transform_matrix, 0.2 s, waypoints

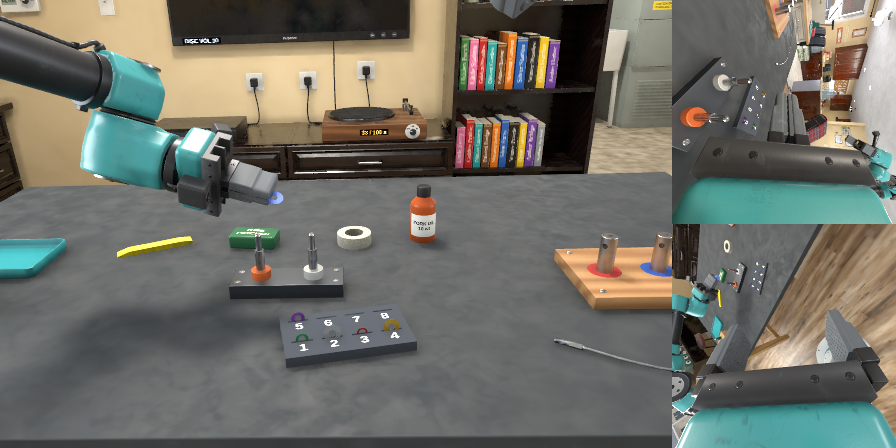R 446 -276 1145, 65 19 -74, -30 -83 -48, 94. L 831 108 947, 28 -93 -25, -31 -34 89, 0. Camera 295 -247 1155, 83 40 -38, 42 -91 -3
right matrix: 0.699 -0.296 0.651 0.446 -0.527 -0.829 0.189 -0.276 0.483 -0.475 -0.735 1.145; gripper: 0.094
left matrix: 0.908 -0.313 0.278 0.831 0.168 -0.337 -0.926 0.108 0.384 0.888 -0.253 0.947; gripper: 0.000

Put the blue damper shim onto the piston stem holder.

left matrix: 0.932 -0.215 0.293 0.834 0.240 -0.243 -0.940 0.124 0.273 0.946 -0.175 0.937
